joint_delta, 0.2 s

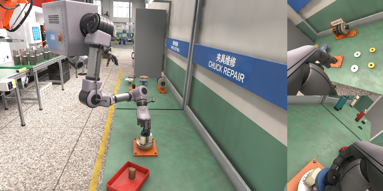R joints -18 2 103 -29 -105 121, 224 -383 130, 0 0 -100, -55 -83 0, 30, tips 15 24 124, 23 69 125, 5 68 125, -12 43 55, -28 40 51. L joints 26 26 93 25 -81 1, 593 425 351, 0 0 -100, -100 0 0, 96, tips 15 12 123, 26 -105 124, 5 -106 125, -16 -106 122, -40 -102 103. Torso joints 686. Base. Camera -493 -1020 685, 69 64 -34, 69 -72 4

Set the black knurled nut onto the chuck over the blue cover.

R463489519457584402503t500498500i500502500m500502500r500500500l500500500 L500501500501500500500 B500500500
